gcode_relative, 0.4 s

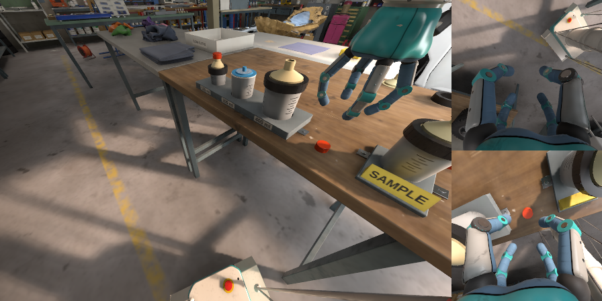R 303 -321 113, 0 0 -100, -68 73 0, 62, tips 0 -41 123, 34 0 123, 0 34 123, -35 0 123. L 350 380 218, 0 0 -100, 0 -100 0, 58, tips 0 35 123, 35 0 123, 0 -36 123, -36 0 123. Base. Head -21 46. Camera 151 -29 249, 65 -25 -72, -36 -93 0

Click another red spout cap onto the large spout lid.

T1 G91 G1 X-3.5 Y-0.5 Z-45.2 A0.1 B-0.1 C17.5 S59.2
T1 M100 (thumb) 0.0 -2.3 1.7
T1 M100 (index) 15.2 0.0 4.0
T1 M100 (middle) 0.0 15.0 4.0
T1 M100 (ring) -12.9 0.0 4.0
T2 G91 G1 X0.0 Y0.0 Z0.0 A0.0 B0.0 C0.0 S58.0
